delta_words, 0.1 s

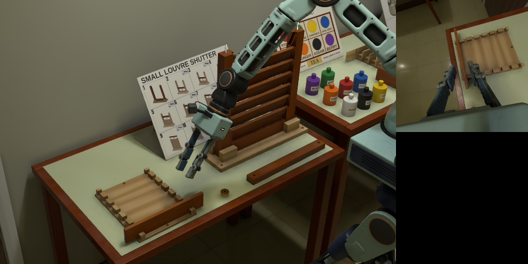R -22 995 1332, -46 82 -34, -62 -2 79, 34. Base. Camera 1169, 0 55 84, 100 -1 0

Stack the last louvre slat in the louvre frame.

R left 25 down 30 near 24 tipnear 1 cw 1 B500500500
